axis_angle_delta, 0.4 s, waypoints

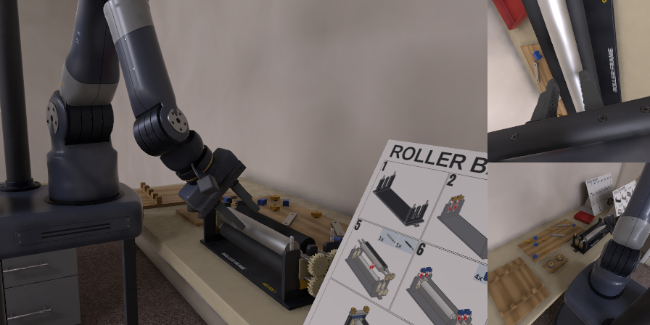R 287 -306 107, 69 1 -72, -72 -1 -69, 31. Base. Camera -94 -979 337, 48 86 -17, 87 -49 0

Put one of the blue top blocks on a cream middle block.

position: 2.4 0.1 3.6; rotation: -0.02 0.97 0.25 14.9
base: 0.0 0.0 0.0
